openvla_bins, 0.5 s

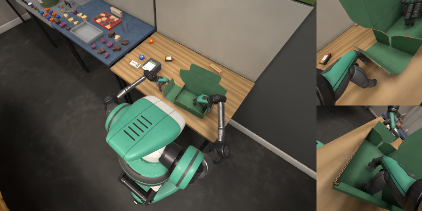R 317 6 1247, 4 48 88, -81 -50 31, 47, tips 15 15 124, 24 77 125, 6 78 125, -10 40 66, -21 39 60. L 56 -142 1335, 17 63 76, -85 48 -21, 60, tips 15 -10 125, 23 -84 126, 6 -84 125, -10 -40 67, -22 -39 60. Base. Camera 1124, -4 -48 -88

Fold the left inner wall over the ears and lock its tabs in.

128 128 128 128 128 128 86 128 129 128 128 128 128 128 128 128 128 128 128 128 128 128 134 126 115 149 145 146 160 128 128 128 129 128 127 128 128 128 128 128 128 128 128 128 128 128 128
